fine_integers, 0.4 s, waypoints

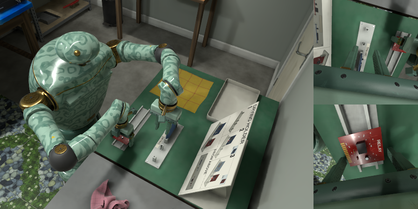R 433 -55 23, 0 0 -100, 99 12 0, 98. L 613 -1 197, 2 -14 -99, -99 -12 0, 36. Base. Camera 911 -545 1042, -35 56 -75, 81 58 6
43322,-5496,2317,20866,23469,8,9798,61270,-67,19728,22804,-20194,1621,3584,0,0,0

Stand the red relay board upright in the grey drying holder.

43322,-5492,2322,20866,23471,7,9798,61296,2,19642,22779,-20192,1668,3584,2,-2,-1
